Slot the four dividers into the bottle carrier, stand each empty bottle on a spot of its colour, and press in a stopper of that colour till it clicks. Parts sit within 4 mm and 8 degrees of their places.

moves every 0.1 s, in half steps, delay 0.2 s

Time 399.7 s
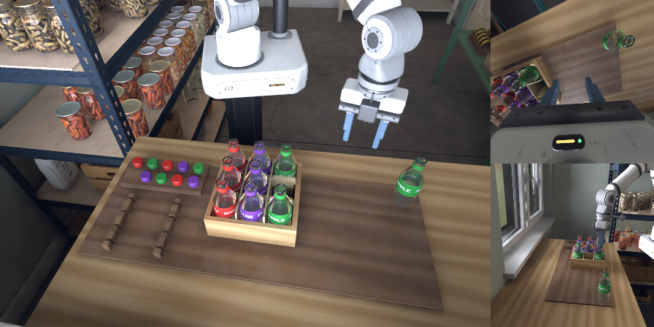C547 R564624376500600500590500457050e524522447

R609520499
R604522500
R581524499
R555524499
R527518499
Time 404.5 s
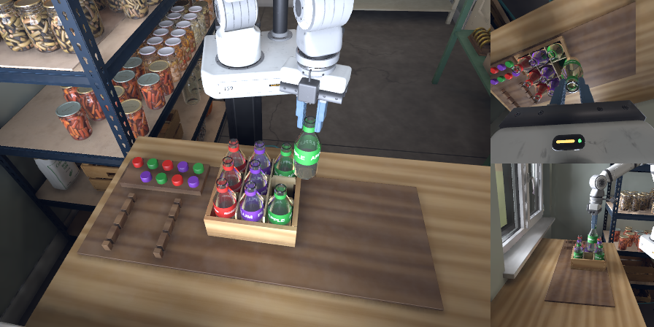C547 R524608372501600500591499458024e504511455

R477518499
R493512499
R498504499
hold
hold
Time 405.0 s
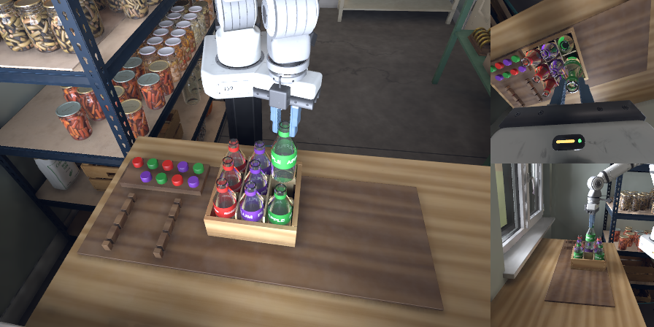C547 R517611372500600500591500458024e501512454

hold
R502512501
R502528501
R502550501502500501500
R500566500
R500578500
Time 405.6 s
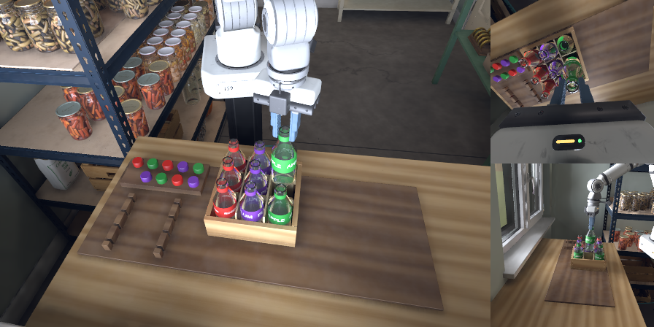C547 R517617372500600500591500458024e502513451

R499580502
R500576503
R502566501
R500546500
R500526500
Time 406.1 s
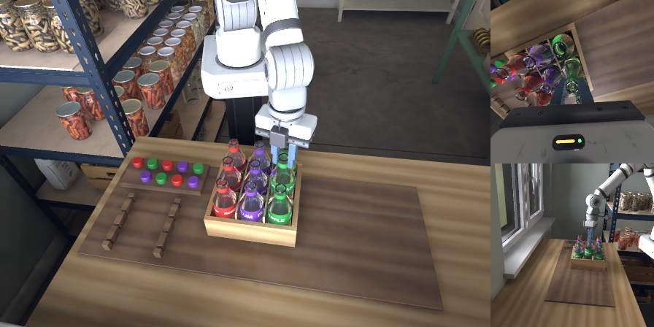C547 R518637372500600500591500458024e504519442

R499510502
hold
hold
R500502500500500500524
hold
hold
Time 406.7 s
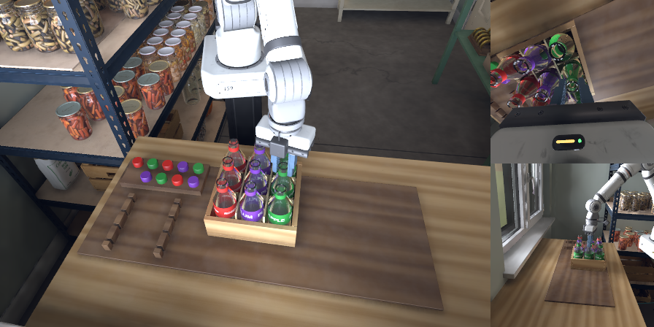C547 R517640372500600500591500458024e504521440

hold
hold
hold
R500496500
R500486500
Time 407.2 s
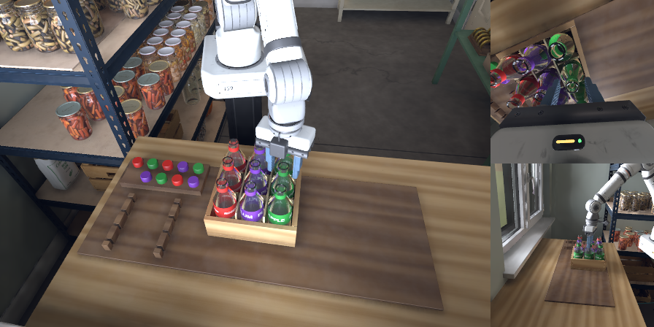C547 R518641372500600500591500458048e504521440

R499470502
R496442502
R489420504500504500500
R467420512500510500500
R442438520501516498500
